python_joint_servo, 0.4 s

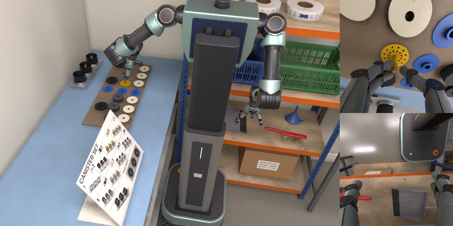R joints -42 5 106 4 -63 -89, 149 -259 787, 1 0 -100, 0 100 0, 126, tips 0 -75 146, 12 74 147, -12 74 147. L joints -24 50 100 31 -81 28, 290 535 910, -9 30 -95, -96 -28 0, 10, tips 0 15 145, 12 -13 147, -12 -13 147. Torso joints 897. Base. Camera -1305 20 2070, 75 10 -66, 17 -99 3
right.servo_j([-0.734, 0.087, 1.843, 0.075, -1.103, -1.546])
right.gripper.move(0.126)
right.move_thumb(0.000, -0.075, 0.146)
right.move_index(0.012, 0.074, 0.147)
right.move_middle(-0.012, 0.074, 0.147)
left.servo_j([-0.415, 0.873, 1.744, 0.535, -1.411, 0.485])
left.gripper.move(0.010)
left.move_thumb(0.000, 0.015, 0.145)
left.move_index(0.012, -0.013, 0.147)
left.move_middle(-0.012, -0.013, 0.147)
torso.move(0.897)
base.move(0.000, 0.000, 0.000)

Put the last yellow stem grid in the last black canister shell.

left.servo_j([-0.410, 0.861, 1.734, 0.523, -1.408, 0.477])
left.gripper.move(0.000)
left.move_thumb(0.000, 0.011, 0.145)
left.move_index(0.012, -0.006, 0.147)
left.move_middle(-0.012, -0.005, 0.147)
